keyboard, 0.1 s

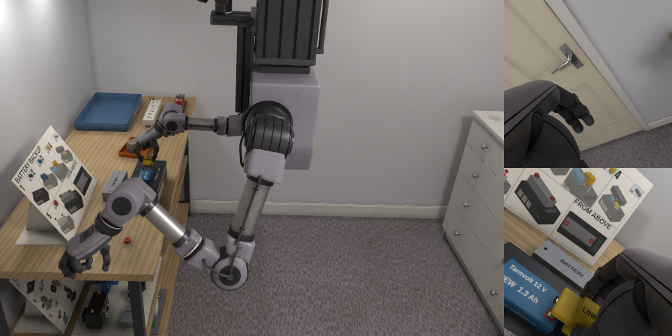R -386 959 1727, 0 100 0, -100 0 0, 28, tips 15 25 124, 22 68 126, 5 68 125, -12 43 56, -28 40 51. L -368 817 904, 1 100 0, 96 0 27, 60, tips 15 -9 124, 24 -84 125, 5 -84 125, -11 -40 66, -27 -37 59. Base. Camera 1099, 2 50 87, 100 -4 0

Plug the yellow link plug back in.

R> f1 w1 x15
